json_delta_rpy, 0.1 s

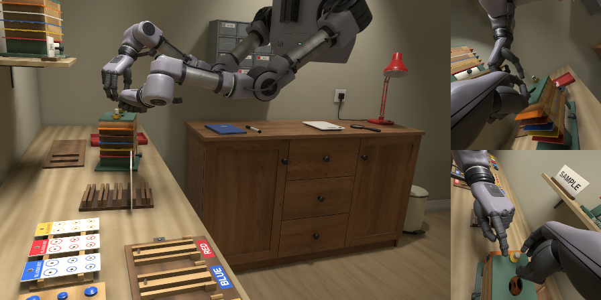R 664 -144 247, -1 0 -100, 82 58 -1, 27, tips 15 26 124, 22 68 125, 5 68 125, -11 40 66, -27 38 60. L 641 -58 190, 11 -53 -84, -17 82 -54, 0, tips 32 -78 94, 26 -110 121, 5 -40 64, -11 -38 59, -27 -36 54. Base. Camera 918 1069 396, -47 -85 -26, -88 47 5

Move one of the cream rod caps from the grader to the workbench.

{"right": {"position": {"x": 4.6, "y": 7.1, "z": -5.1}, "rotation": {"roll": 0.0, "pitch": 0.1, "yaw": 2.4}, "grip": 0.28}}
